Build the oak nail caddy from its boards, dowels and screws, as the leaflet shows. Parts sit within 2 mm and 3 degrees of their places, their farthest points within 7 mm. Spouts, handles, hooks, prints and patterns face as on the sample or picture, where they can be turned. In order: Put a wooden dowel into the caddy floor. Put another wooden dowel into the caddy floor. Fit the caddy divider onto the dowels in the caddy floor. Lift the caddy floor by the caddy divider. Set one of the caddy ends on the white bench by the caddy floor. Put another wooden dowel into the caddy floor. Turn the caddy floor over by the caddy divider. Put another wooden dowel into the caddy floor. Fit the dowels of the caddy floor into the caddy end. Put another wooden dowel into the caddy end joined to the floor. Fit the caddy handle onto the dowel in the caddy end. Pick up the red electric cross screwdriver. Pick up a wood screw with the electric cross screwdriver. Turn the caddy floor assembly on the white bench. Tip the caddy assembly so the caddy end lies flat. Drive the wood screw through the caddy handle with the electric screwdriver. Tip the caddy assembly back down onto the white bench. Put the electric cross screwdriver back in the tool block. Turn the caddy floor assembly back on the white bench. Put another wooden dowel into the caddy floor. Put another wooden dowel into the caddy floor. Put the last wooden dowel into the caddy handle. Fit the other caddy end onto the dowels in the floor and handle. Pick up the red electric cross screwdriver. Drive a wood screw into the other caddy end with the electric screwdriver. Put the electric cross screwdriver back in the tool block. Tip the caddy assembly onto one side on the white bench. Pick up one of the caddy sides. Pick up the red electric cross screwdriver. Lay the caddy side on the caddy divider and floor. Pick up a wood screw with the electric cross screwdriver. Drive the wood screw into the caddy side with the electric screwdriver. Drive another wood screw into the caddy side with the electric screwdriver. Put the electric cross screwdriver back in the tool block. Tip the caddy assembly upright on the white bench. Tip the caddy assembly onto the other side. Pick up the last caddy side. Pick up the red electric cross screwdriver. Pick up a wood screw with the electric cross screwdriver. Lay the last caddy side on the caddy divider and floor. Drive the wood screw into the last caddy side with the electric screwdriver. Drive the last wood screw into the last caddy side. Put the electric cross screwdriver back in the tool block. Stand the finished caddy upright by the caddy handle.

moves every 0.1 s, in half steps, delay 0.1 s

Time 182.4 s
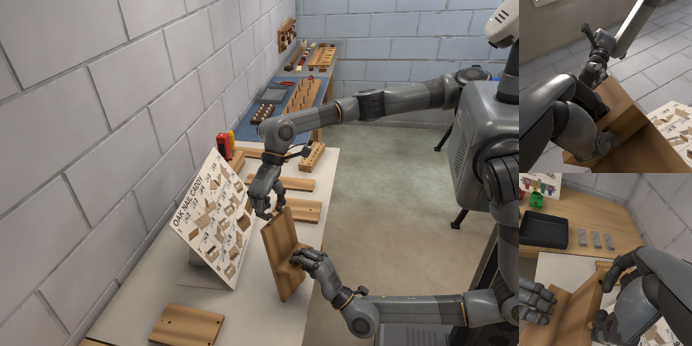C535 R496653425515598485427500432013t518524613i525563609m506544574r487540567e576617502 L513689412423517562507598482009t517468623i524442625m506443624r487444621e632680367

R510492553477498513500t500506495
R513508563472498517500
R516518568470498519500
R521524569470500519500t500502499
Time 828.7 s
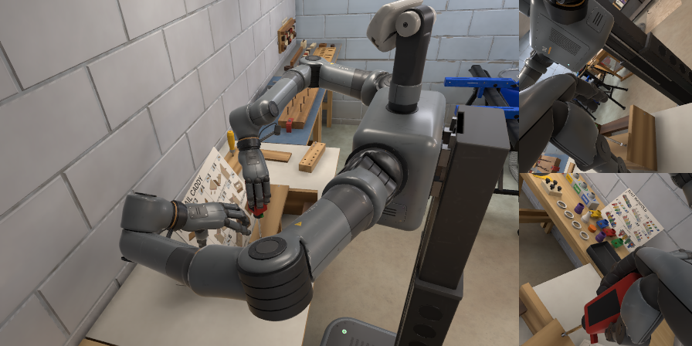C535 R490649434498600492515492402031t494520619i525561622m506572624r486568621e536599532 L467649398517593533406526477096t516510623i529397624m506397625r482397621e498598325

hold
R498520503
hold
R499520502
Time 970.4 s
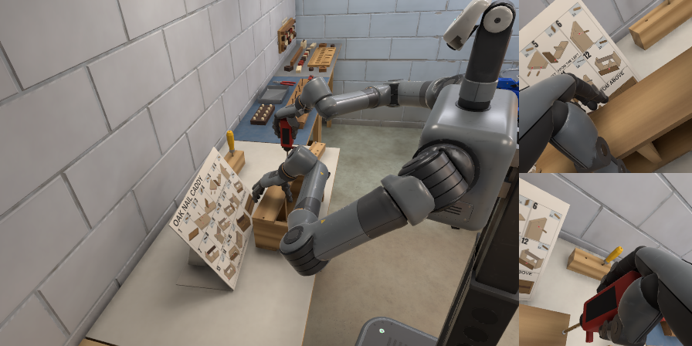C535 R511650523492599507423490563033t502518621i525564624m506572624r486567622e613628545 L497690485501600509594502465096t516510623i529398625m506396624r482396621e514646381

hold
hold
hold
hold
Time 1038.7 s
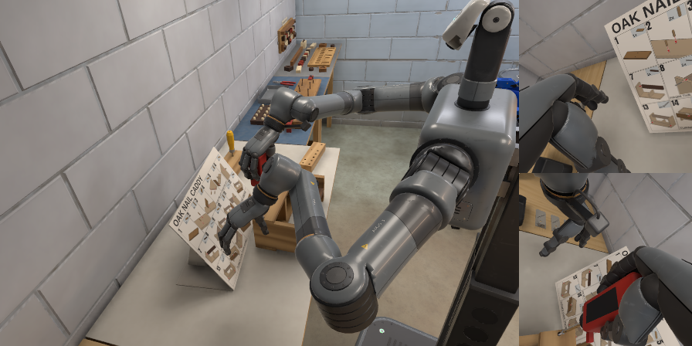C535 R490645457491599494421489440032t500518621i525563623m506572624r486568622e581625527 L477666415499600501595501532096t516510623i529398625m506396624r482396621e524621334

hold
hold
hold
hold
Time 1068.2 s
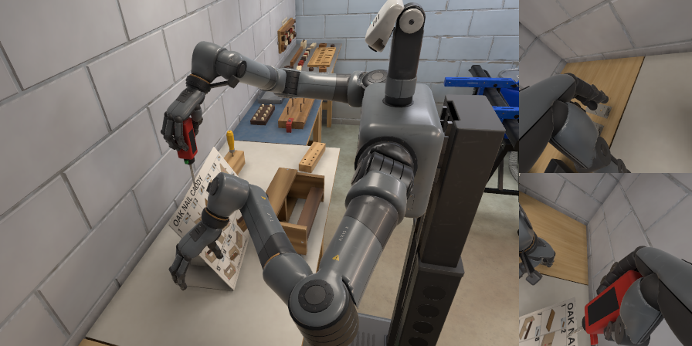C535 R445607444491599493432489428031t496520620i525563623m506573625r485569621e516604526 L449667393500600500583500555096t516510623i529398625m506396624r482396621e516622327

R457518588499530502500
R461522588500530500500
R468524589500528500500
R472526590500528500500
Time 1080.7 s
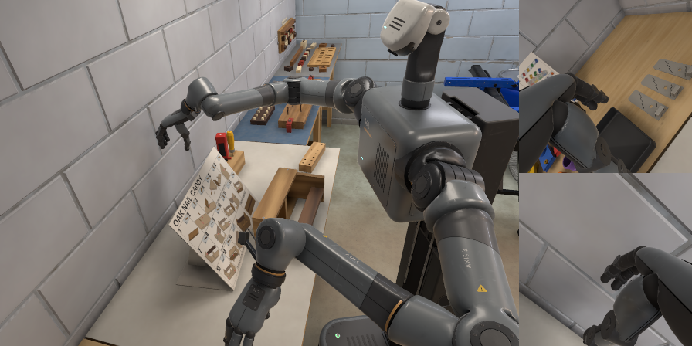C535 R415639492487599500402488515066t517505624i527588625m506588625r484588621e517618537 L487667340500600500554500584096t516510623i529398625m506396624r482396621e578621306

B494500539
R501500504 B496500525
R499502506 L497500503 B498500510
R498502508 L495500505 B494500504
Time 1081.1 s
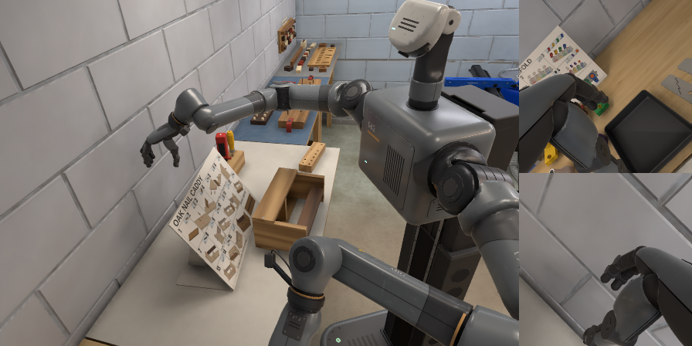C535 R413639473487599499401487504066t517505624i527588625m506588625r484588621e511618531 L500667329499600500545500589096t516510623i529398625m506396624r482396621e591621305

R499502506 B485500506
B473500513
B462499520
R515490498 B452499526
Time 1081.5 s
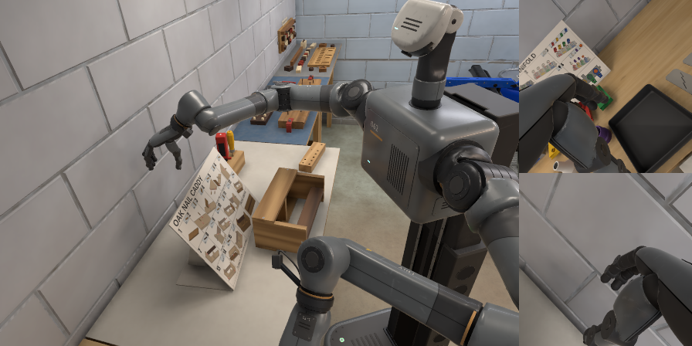C535 R416641472488599499401488503066t517505624i527588625m506588625r484588621e515618531 L506667329500600500543500590096t516510623i529398625m506396624r482396621e598622307

R511492497 L511496499 B445498529
B440498530
R499500502 B437498531
B436498530
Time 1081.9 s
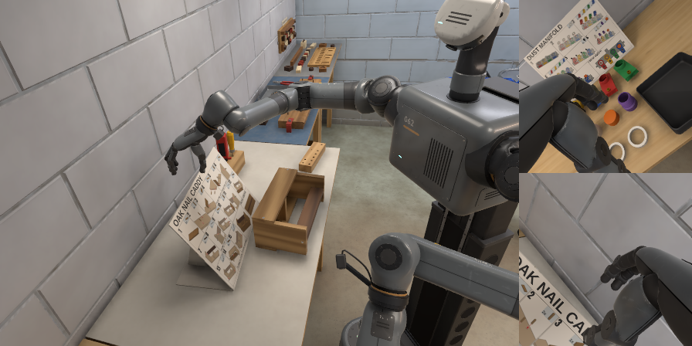C535 R438639462488599497401487494066t517505624i527588625m506588625r484588621e530618529 L540667327500600500535500594096t516510623i529398625m506396624r482396621e633622313

B437498530
B441498529
B447499526
B455499522
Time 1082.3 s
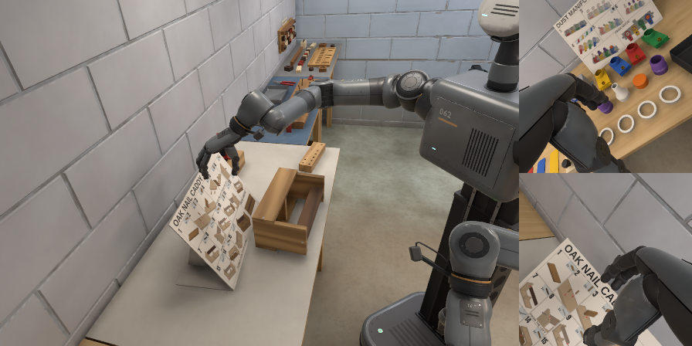C535 R463639455488599496402487484066t517505624i527588625m506588625r484588621e547618530 L577666330499600500526500597096t516510623i529398625m506396624r482396621e670622325

B464499517
R492506503 L493502501 B475499513
R493504501 B487500505
hold
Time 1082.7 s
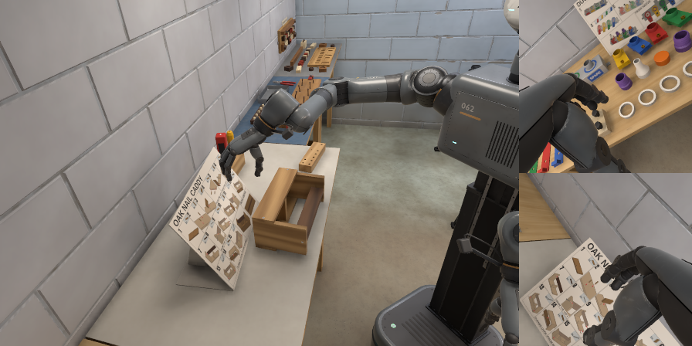C535 R479639451488599495403487479066t517505624i527588625m506588625r484588621e559618532 L600666334499600500520500598096t516510623i529398625m506396624r482396621e694622334

hold
hold
hold
hold
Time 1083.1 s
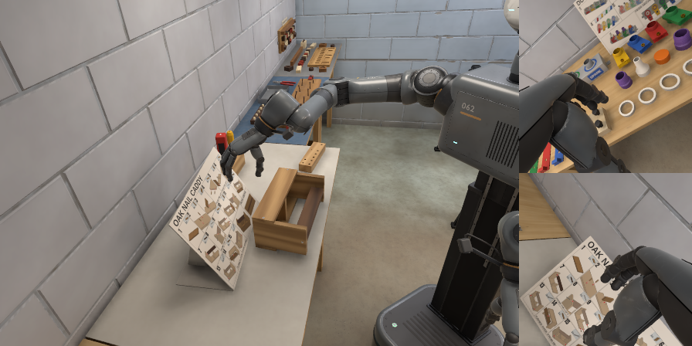C535 R477640452488599496403488479066t517505624i527588625m506588625r484588621e559618532 L598667334500600500521500598096t516510623i529398625m506396624r482396621e693622334

hold
hold
hold
hold
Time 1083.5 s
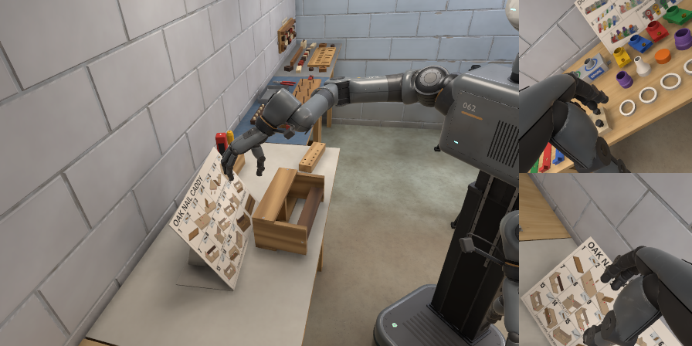C535 R478639451488599496403487479066t517505624i527588625m506588625r484588621e559618532 L600666334500600500520500598096t516510623i529398625m506396624r482396621e693622334

hold
R505502503503498499500t500505500i499494500m500494500r501494500
R510506503507494499500t500511500i499488500m500489500r501489500
R514512503512488499500t500511500i499488500m500488500r501488500
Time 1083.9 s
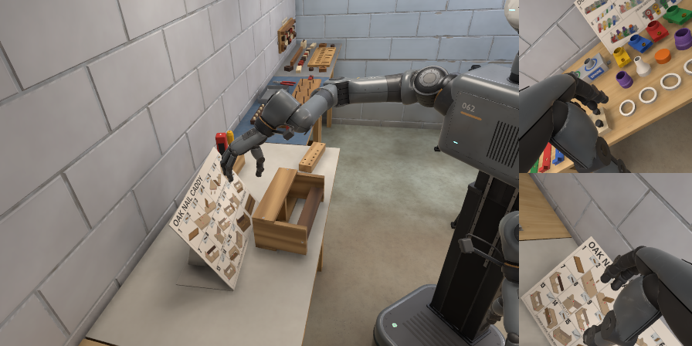C535 R479640452488599497403488477061t517508624i527585625m506585625r484585621e559617532 L600667334500600500520500598096t516510623i529398625m506396624r482396621e693622334

R518520505517482498500t500510500i500495500m500495500r500495500
R524526506522478498500t500503500i500496500m500495500r500496500
R529528509524476497500t500502500
R531528510526476498500t500502500m500498500
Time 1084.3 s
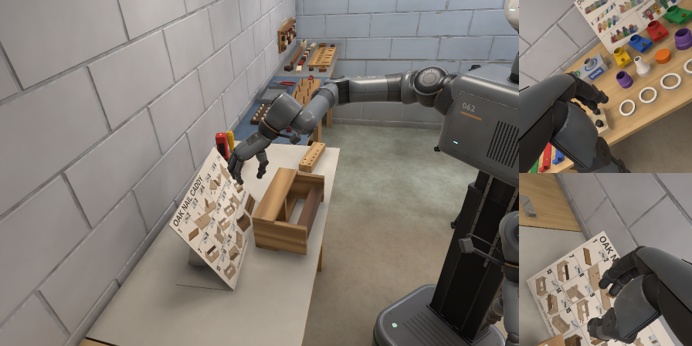C535 R482644453489599507407492465042t517518624i526576625m506577625r485577621e559617533 L599667334500600500520500598096t516510623i529398625m506396624r482396621e693622334

R531528510526474498500t501514498i499492499m500495499
R532530508527474496500t500502500i500498500m500499500
R529530509527476496500t500498500i500501500
R529530509526476498500m500502500
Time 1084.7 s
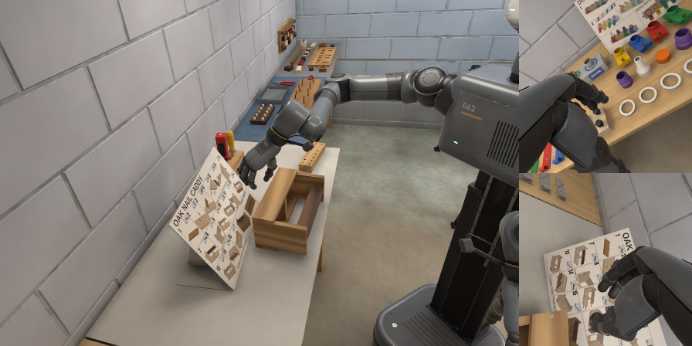C535 R490651456487595527416504445030t517524623i526570624m506572625r485575621e560616535 L599667334500600500520500598096t516510623i529398625m506396624r482396621e693622334

R531530510526474498500
R531530510527474496500t500499500
R532530508525476495500
R532530508524476497500
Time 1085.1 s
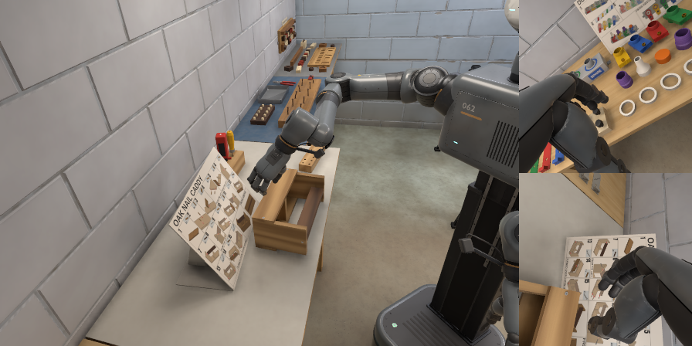C535 R496658459482588543428518432038t517519624i526574625m506574624r485575621e561616536 L599667334500600500520500598096t516510623i529398625m506396624r482396621e693622334

R531530510526474498500
R531530510526474498500
R533530511526476498500
R533532511527476496500
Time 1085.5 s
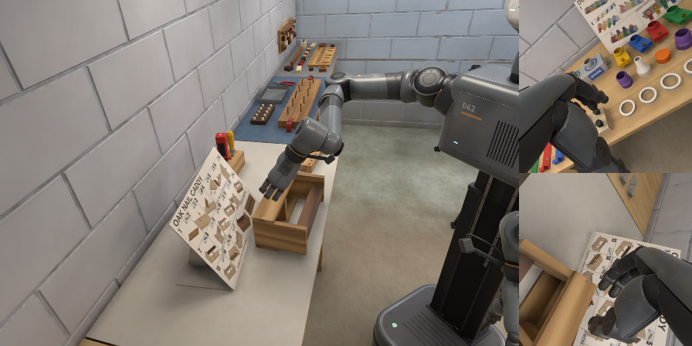C535 R503664461473579555443533425038t517520624i526574625m506574624r485575621e561616537 L599667334500600500520500598096t516510623i529398625m506396624r482396621e693622334

R531532510527476496500
R533530511524474497500
R533530511524474497500
R532530513526476498500
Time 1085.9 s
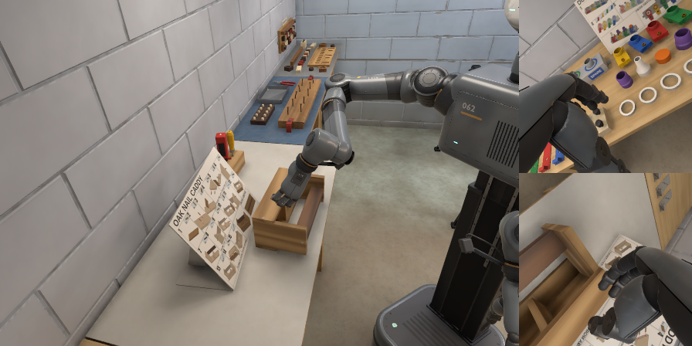C535 R510671464463568564458549424038t517520624i526574625m506574624r485575621e562617537 L599667334500600500520500598096t516510623i529398625m506396624r482396621e693622334

R533532511527476496500
R533532511527476496500
R532532513526474498500
R532532513526474498500e499504497
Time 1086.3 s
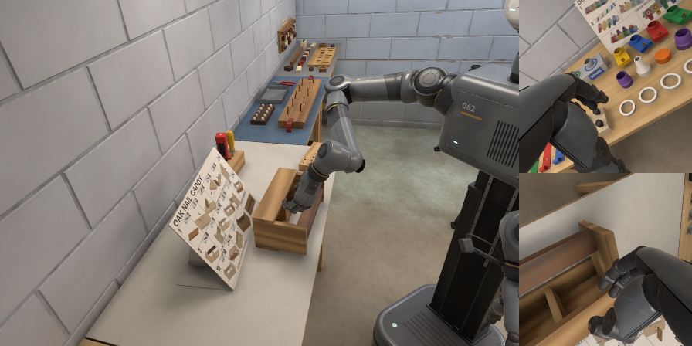C535 R516677466452555568473565429038t517520624i526574625m506574624r485575621e562620536 L599667334500600500520500598096t516510623i529398625m506396624r482396621e693622334

R534532513526476498500e498506495
R534530513524476497500e499510493
R532532513525476495500e500512496
R532532513527474496500e500514496
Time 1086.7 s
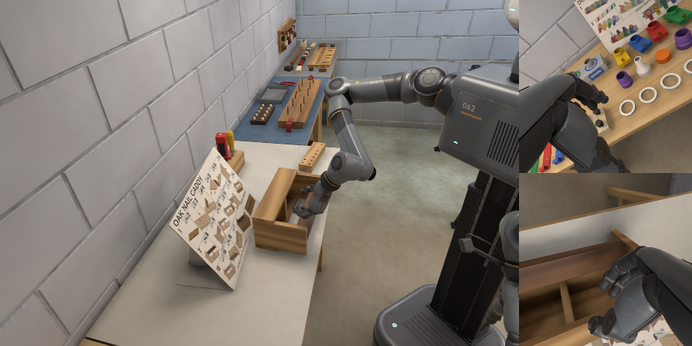C535 R523684469440542567487578439038t517520624i526574625m506574624r485575621e561621535 L599667334500600500520500598096t516510623i529398625m506396624r482396621e693622334

R534530513526474498500e500512496
R533530515526476498500
R533530515526476498500
R533532515526476498500
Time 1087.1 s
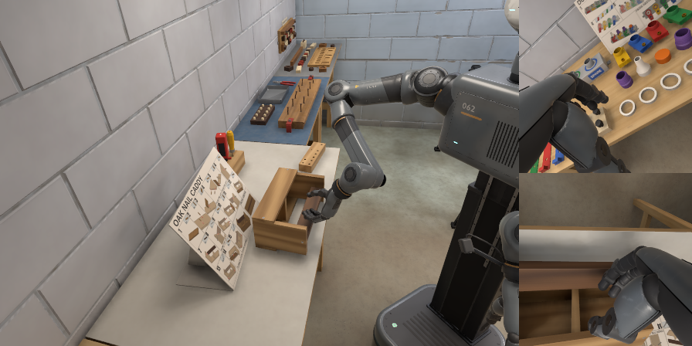C535 R529690472429532563498588453038t517520624i526574625m506574624r485575621e561623535 L599667334500600500520500598096t516510623i529398625m506396624r482396621e693622334

R533532515526476498500
R531532514527474496500
R531530514527474496500
R532530517524476497500
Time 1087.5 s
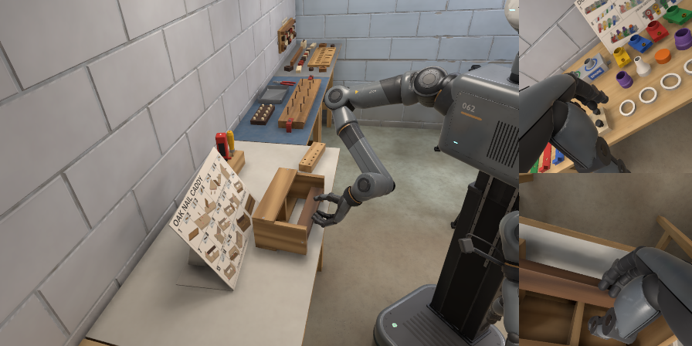C535 R536697475417520552508597475038t517520624i526574625m506574624r485575621e562628533 L599667334500600500520500598096t516510623i529398625m506396624r482396621e693622334

R532530517524476497500
R523528517524478497500
R511526517522480498500
R495520518514486499500
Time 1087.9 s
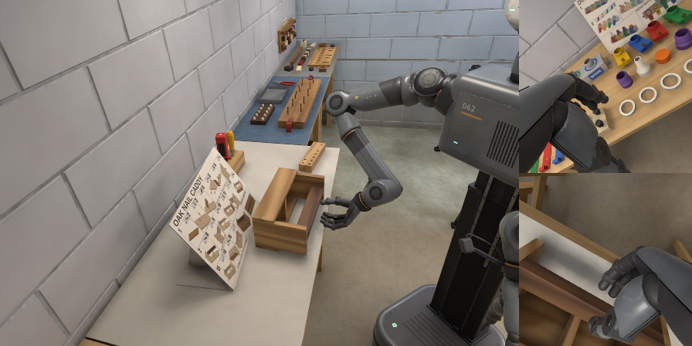C535 R542703478409513540512599495038t517520624i526574625m506574624r485575621e562631532 L600667334500600500520500598096t516510623i529398625m506396624r482396621e693622334

R484514517509490500500
R479508514
R482504508
R489500503
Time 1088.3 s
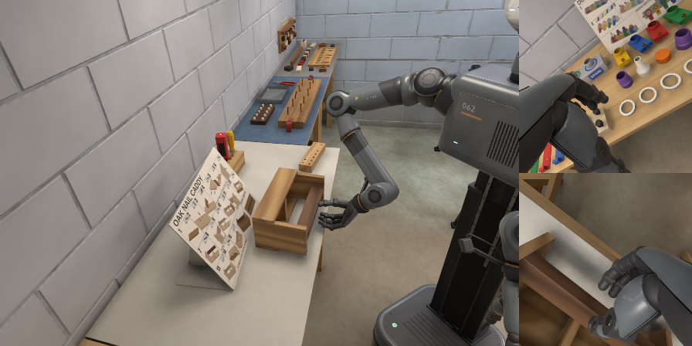C535 R539706481407511534512599502038t517520624i526574625m506574624r485575621e563630533 L599667334500600500520500598096t516510623i529398625m506396624r482396621e693622334

R497500501501500498500
hold
hold
R496500498
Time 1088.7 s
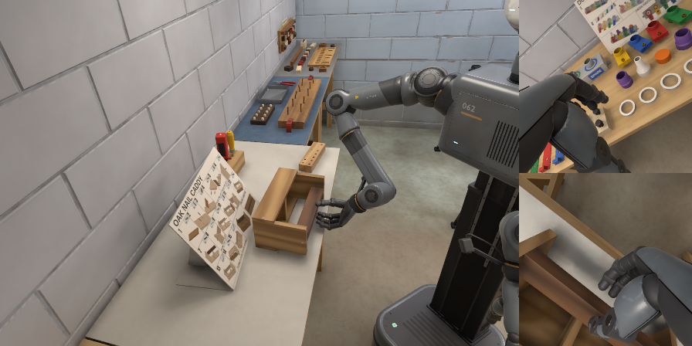C535 R537706482407511534513599502038t517520624i526574625m506574624r485575621e563630533 L599667334500600500520500598096t516510623i529398625m506396624r482396621e693622334

R490500497
R483502498498502499500
R476502498
R476502503
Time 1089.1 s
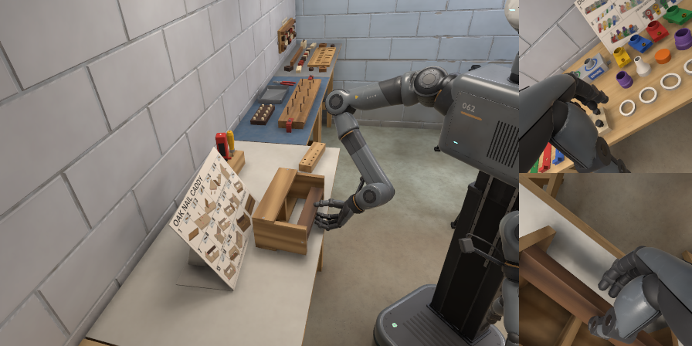C535 R535706481407512535513599501038t517520624i526574625m506574624r485575621e562629533 L599667334500600500520500598096t516510623i529398625m506396624r482396621e693622334

R479502505
R486502504
R494500503
R499500502
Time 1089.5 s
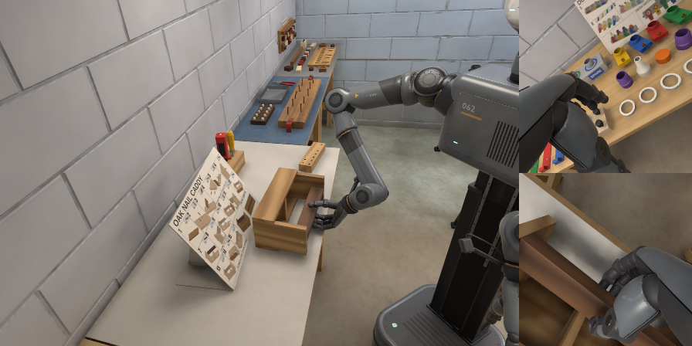C535 R531707482407512535513599501038t517520624i526574625m506574624r485575621e562628533 L599667334500600500520500598096t516510623i529398625m506396624r482396621e693622334

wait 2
Rt500505500i500496500m500495500r500495500
R500500500
Rt500505500i500496500m500495500r500495500
Rt500504500i500496500m500495500r500495500
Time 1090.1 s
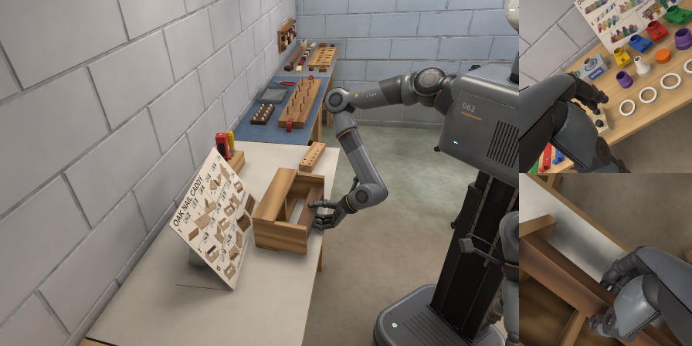C535 R531707482407512535513599501030t517524624i526570625m506570624r485570621e562628533 L599667334500600500520500598096t516510623i529398625m506396624r482396621e693622334

Rt500504500i500496500m500495500r500495500
Rt500504500i500496500m500495500r500495500
Rt500504500i500495500m500495500r500495500
Rt500499500i500496500m500495500r500495500
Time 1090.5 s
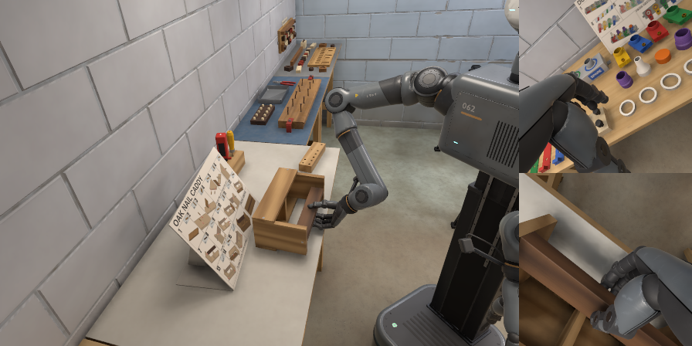C535 R531707482407512535513599501021t517527624i525566625m506564625r486565621e562628533 L599667334500600500520500598096t516510623i529398625m506396624r482396621e693622334

Ri500495500m500495500r500495500
Ri500495500m500495500r500495500
Ri500495500m500500499r500495500
Rt502520494i499491496m500495497
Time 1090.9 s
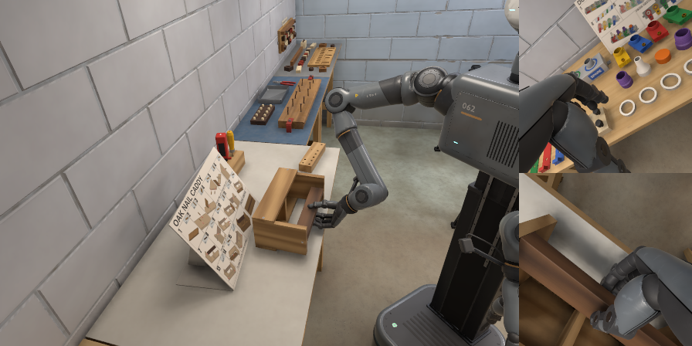C535 R531707482407512535513599501018t517526624i525562625m506560625r486560621e562628533 L599667334500600500520500598096t516510623i529398625m506396624r482396621e693622334

Rt504539483i498481491m500489494r500494498
Rt507550471i498473485m500484492r501491496
Rt507548473m500485493r501490496
Ri498472486m500484493
Rt508547473
hold
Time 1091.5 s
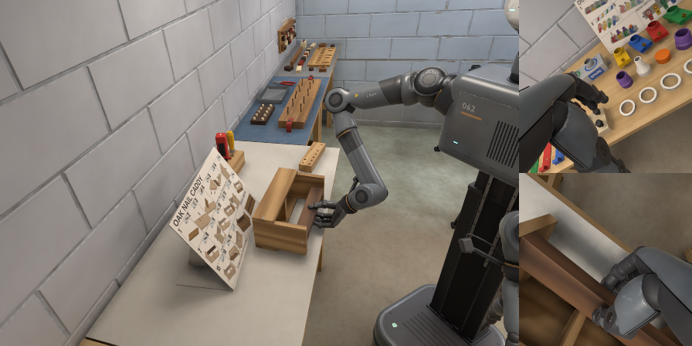C535 R531707482407512535513599501013t517530623i525560624m506559624r486558622e562628533 L599667334500600500520500598096t516510623i529398625m506396624r482396621e693622334

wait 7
R503496499499500497500
R503488499498500492500
R506480497495500488500
R509468496492500482500r501489495
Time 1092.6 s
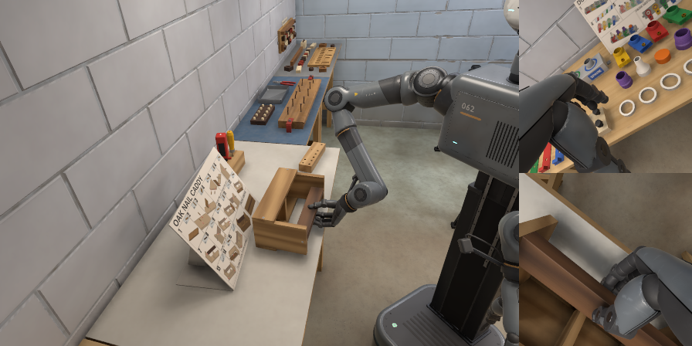C535 R531706482408516535517599501013t517530623i525560624m506560625r486559622e562627534 L599667334500600500520500598096t516510623i529398625m506396624r482396621e693622334

R514456494490500476500
R513450493488500471500
R513446493487502468500
R509446496487502468500
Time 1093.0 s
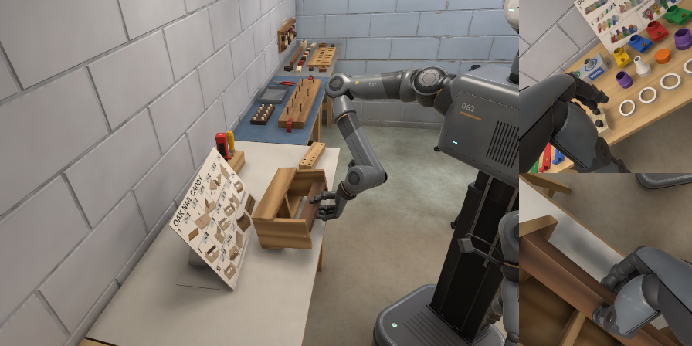C535 R533696481414539533538592492013t517530623i525560625m506560625r486559622e564615541 L599667334500600500520500598096t516510623i529398625m506396624r482396621e693622334

R506450497487500466500
R502454496487500466500
R501456498487500466500
R499460502487500466500
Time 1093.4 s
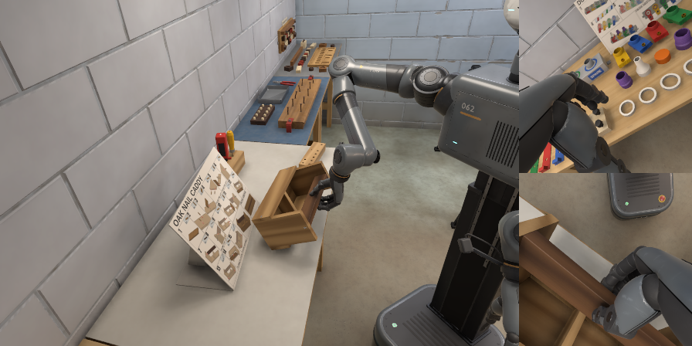C535 R534688480427563528561578485013t517530623i525561625m506560625r486558622e567603546 L599667334500600500520500598096t516510623i529398625m506396624r482396621e693622334

R496464503487500466500
R495468502487502466500
R492470502487502466500
R489474503487500466500
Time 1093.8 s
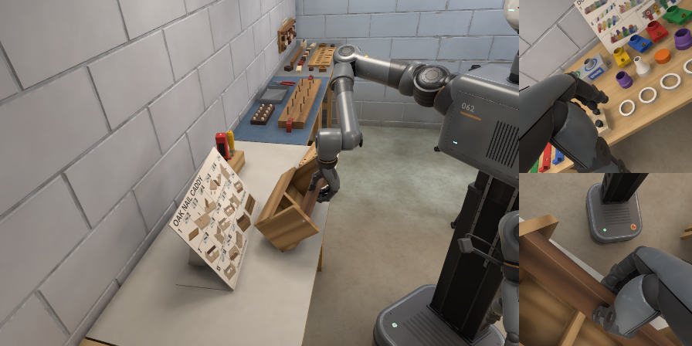C535 R533682481443580521577560479013t517530623i525560625m506559625r486558622e569597548 L599667334500600500520500598096t516510623i529398625m506396624r482396621e693622334

R488478505487500466500e497488494
R486482506487500466500e490494488
R481484506487500466500e484504483
R472488510488500464500e483512482
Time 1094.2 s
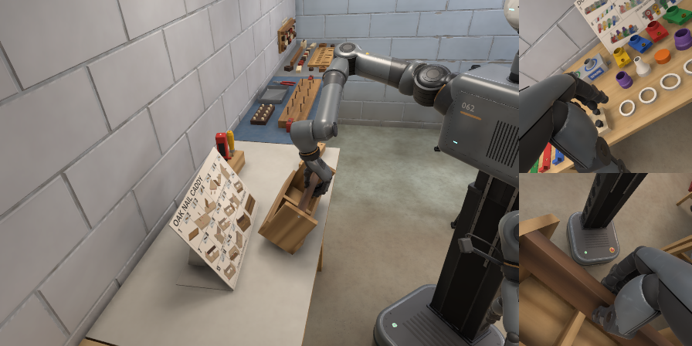C535 R530679482466593513590536474013t517530623i525560625m506559625r486558622e569595547 L599667334500600500520500598096t516510623i529398625m506396624r482396621e693622334

R466492513487500466500e476516473
R457494516488502467500
R449490518489502469500
R448494520490500472500
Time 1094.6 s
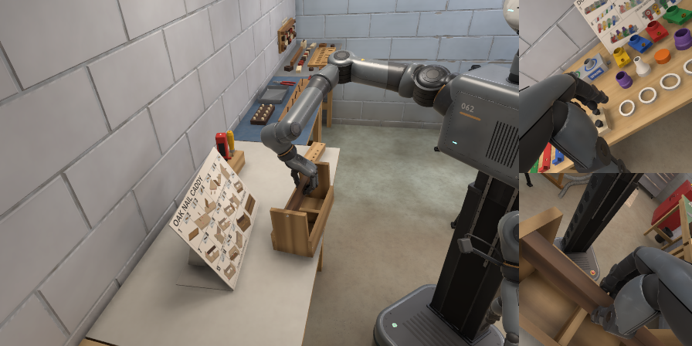C535 R522680484493600503596507472013t518529623i525560624m506559625r487556621e563599541 L599667334500600500520500598096t516510623i529398625m506396624r482396621e693622334

R457502516490500476500
R471498512493500483500
R486498506496500491500
R495504504500500496500
